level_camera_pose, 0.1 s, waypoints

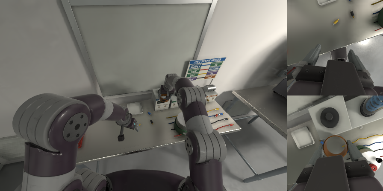R 168 596 629, -1 95 32, 100 0 4, 76. L -83 591 350, 9 96 27, 95 0 -30, 92. Base. Camera 822, 0 69 73, 100 0 0
R542649407499595532600500504076 L479648337509596527595500470092 B500500500

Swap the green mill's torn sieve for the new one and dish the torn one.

R542649407499595532600500504067 L479648337509596527595499470092 B469589565
